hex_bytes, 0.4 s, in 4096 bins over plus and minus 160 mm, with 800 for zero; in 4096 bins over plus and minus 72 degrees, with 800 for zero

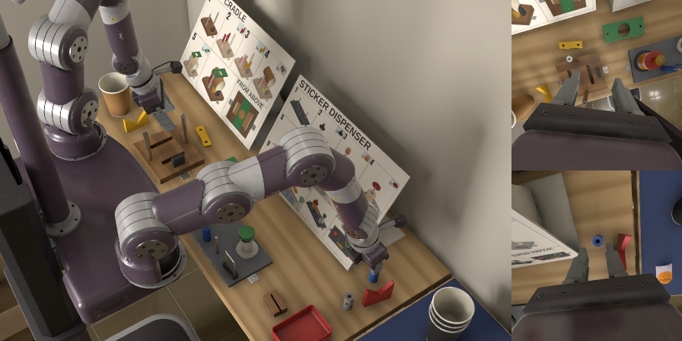R 263 1413 913, 23 96 16, 55 1 -84, 33. L -233 1308 1291, 34 94 5, 13 1 -99, 60. Base. Camera 1504, 0 76 65, 100 1 0

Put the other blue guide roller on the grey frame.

80B817939800800800A5E7FD8027FD8008008005CB800800800
